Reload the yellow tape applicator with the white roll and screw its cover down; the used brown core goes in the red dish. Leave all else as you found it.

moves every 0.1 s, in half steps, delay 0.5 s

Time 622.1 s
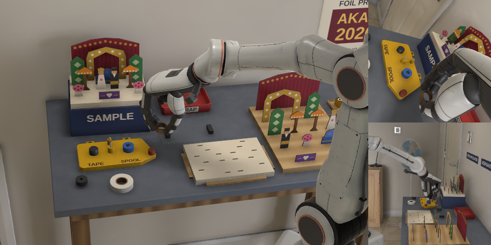C534 R499731587496599511413491549022t521544676i534585679m509589678r486561579l469559572e589633490

R494500602508504501500
R490500602508504501500
R489500598508502501500
R490500588510502503500
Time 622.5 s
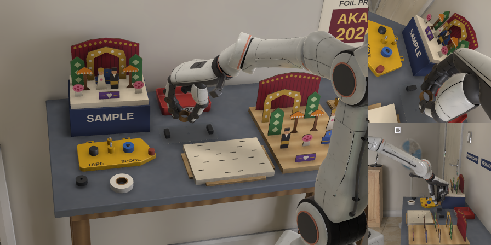C534 R512731603496599516415488550022t521544676i534585679m509589678r486561579l469559572e587633494

R491504570
R494510541506502501500
R497512521
R497506506
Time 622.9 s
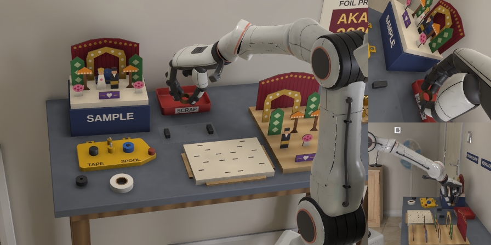C534 R512732626495598520415485551022t521544676i534585679m509589678r486561579l469559572e580635510

Rt503509498i498494498m500495499
R500498498502500502500m500496499
hold
hold
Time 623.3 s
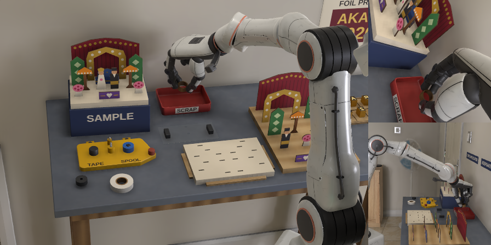C534 R511733641495597523416483552022t521544676i534585679m509589678r486561579l469559572e577639522

R508510499
R512524500
R510540501
R506546499
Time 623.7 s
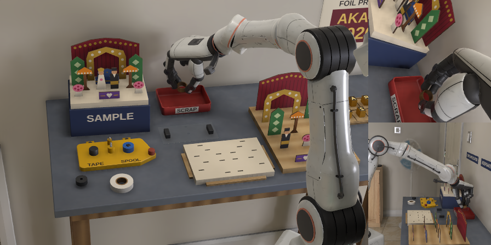C534 R510734643494597525416482552022t522544677i534586679m509589678r486561579l469559572e577639523

R504540497
R502526498
R500510498
hold
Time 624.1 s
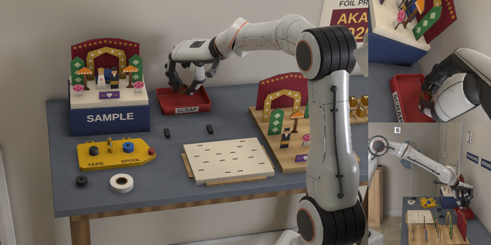C534 R512737643494597525416482552022t522544677i534586679m509589678r486561579l469559572e577639523

Rt501511497i499493498m500495498
Rt501512497i499492498m499494498
Rt501510497i499494498m500495498
Rt501503499i499498499m500498499
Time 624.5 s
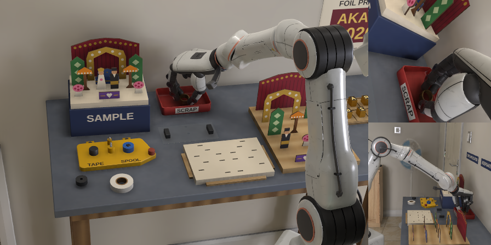C534 R513745643494597525416481552022t522544677i534586679m509589678r486561579l469559572e576641526

Rt500499500i500501500m500501500
R500500500t500498500i500501500m500501500
R500498498i500502500m500502500
R500486498t500497501i499502500m500502500
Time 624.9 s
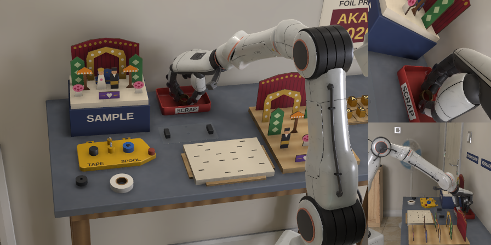C534 R513746643494597525416482552022t522544676i534586679m509589678r486561579l469559572e576641526

R502468498t501495501i499504500m500504500
R502444498m500502500r500500501l500500501
R501434490500502500500t500499500i500504500r500496504l500499502
R498448454496506499500t499501500r500497509l501497507
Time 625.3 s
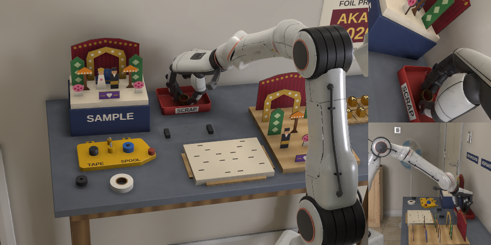C534 R512746643494597525416482552025t522543676i534588679m509591679r486561579l469559572e576641527

R496468416494508499500i500501499m500499499r500499506l501498505
R496486396494510499500r500500504l501498507
R495496392492510499500r500500503l501499506
R493500390490510499500l501499505
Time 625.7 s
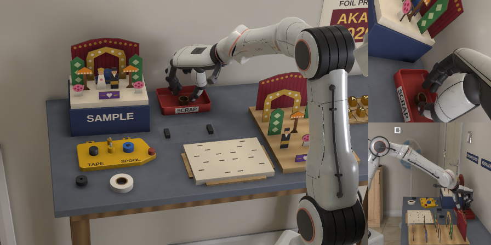C534 R513739643494597525416481552033t522539677i533591679m509594678r486561580l469559572e577640524

R489500390490508499500r500500503
R481500394492508497500r500500503l500500501
R473500395492510497500r500500503l500500501
R464500402490510499500
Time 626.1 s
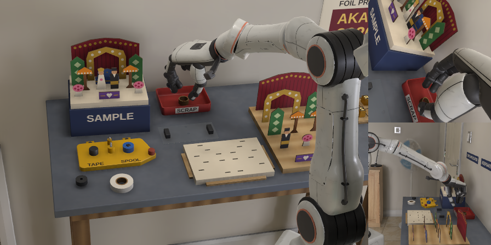C534 R512731628496597523420483557032t521540677i533593678m509593678r486558587l469557579e580635509

R459500409490508499500
R451500412490508499500
R444500415490508499500
R438500414490510499500
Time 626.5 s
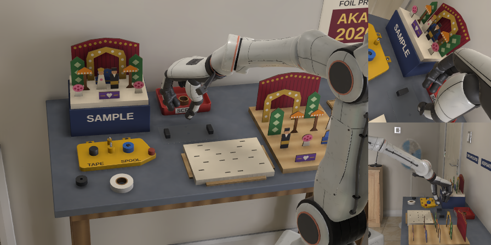C534 R509731604497598518424487563032t521540677i533593678m509593678r486557591l470556584e587633493

R434500416492510499500
R434500416492510499500
R432500415490510501500
R436502420490508501500
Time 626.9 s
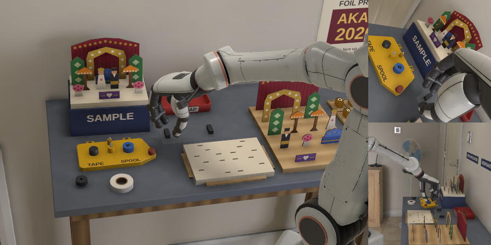C534 R500731583498599512429490569032t521540677i533593678m509593678r486558593l470556585e593633485

R446506429490508501500
R461514449492506501500
R480520474
R495518493496500501500
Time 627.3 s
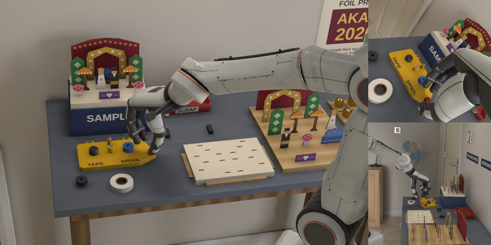C534 R486731565500600507434495575032t521540677i533593678m509593678r486558593l470556585e594633488

hold
hold
R502498500
Rt500499499i500501500m500501500
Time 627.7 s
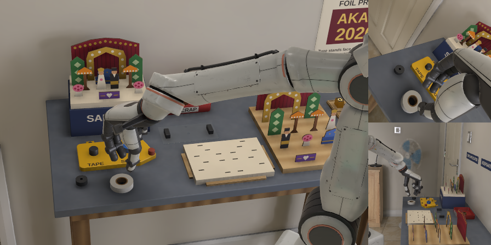C534 R473733549500600502439499579032t521540677i533593678m509593678r486558593l470556585e588633491

R500506500t500493499i500507500m500507500
R500516502t500488500i500512500m500512500
R502526502t500484500i500516500m500516500
R502528500t500486500i500514500m500514500
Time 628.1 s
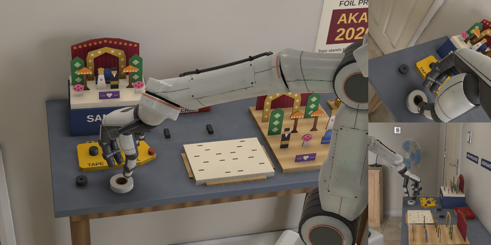C534 R472735548500600500439500580032t521540677i533593678m509593678r486558593l470556585e587633492

R502532500t500491500
R500534500
R500530502
R500520502
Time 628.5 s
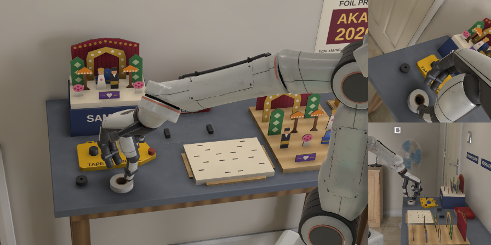C534 R472738548500600500439500579051t521531676i533603678m509603678r486558593l470556585e586633492

R502512500
hold
hold
hold
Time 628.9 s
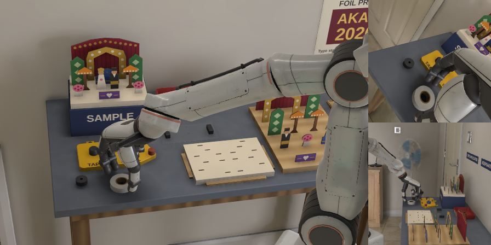C534 R472745548500600500439500579073t521519676i533614678m509614678r486558593l470556585e583633493

hold
R502500502
hold
hold
hold
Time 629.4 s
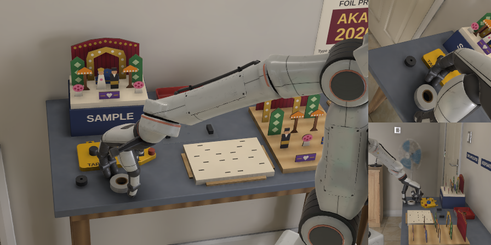C534 R472748548500600500439500579073t521519676i533614678m509614678r486558593l470556585e581633494

Rt500505500i500496500m500496500
Rt500506500i500495500m500495500
Rt500506500
Rt500504500i500496500m500496500
Rt500504500i500496500m500496500
Ri500496500m500496500
Rt500504500i500496500m500496500
Rt500504500i500496500m500496500
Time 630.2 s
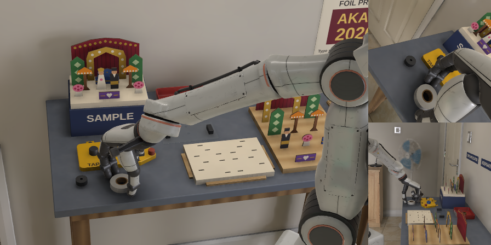C534 R472748548500600500439500579065t521523677i533610678m509610678r486558593l470556585e581633494

Rt500504500i500496500m500496500
Rt500499500i500496500m500501500
Ri501500500
Rt500506499i500499500m500498499l501500499
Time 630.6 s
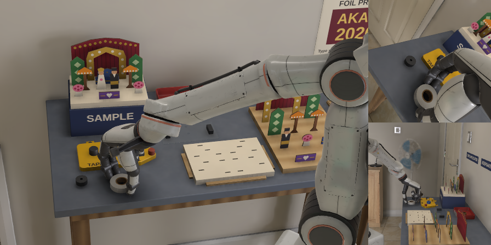C534 R472748548500600500439500579056t521527677i533605678m509605678r486558593l470556585e581633494

Rt501513498i500497499m500494499r500500496l501500496
Rt501517497i499493498m500492498
R500496502t501514498i499493499r500500496l501501496
R500484500t501514497i499493499m499492498r500500496l501501496
R500466500r500500496
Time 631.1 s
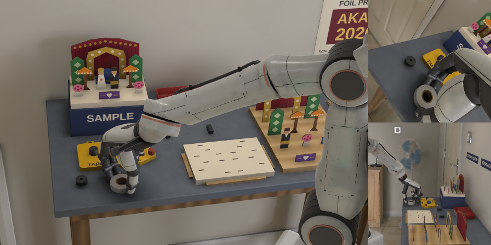C534 R472748548500600500439500580054t521527677i534601678m509604678r486558593l470556585e581633494

R500446502500496500500r499501496l500501497
R495440511500492500500r499501496l500501497
R481448527500486500500
R468466545500480500500t500514498r500501496l500501497
